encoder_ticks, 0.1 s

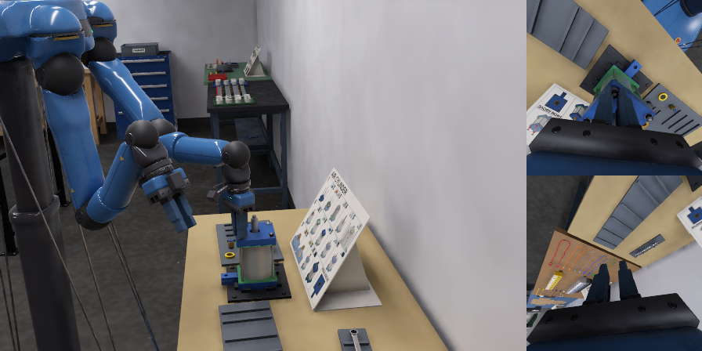R joints 40 4 140 0 -113 -1, 383 -470 332, 39 -33 -86, 64 77 -1, 19. L joints -45 46 50 0 -95 75, 507 -215 190, 0 0 -100, -50 87 0, 12. Torso joints 845. Base. Camera 504 -1656 843, 5 95 -32, 100 -6 -3
2502,2093,3638,2046,766,2042,19,1533,2568,2613,2047,965,2906,12,845,0,0,2048

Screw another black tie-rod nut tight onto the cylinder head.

2502,2093,3639,2046,766,2042,19,1533,2566,2615,2047,965,2615,9,845,0,0,2048
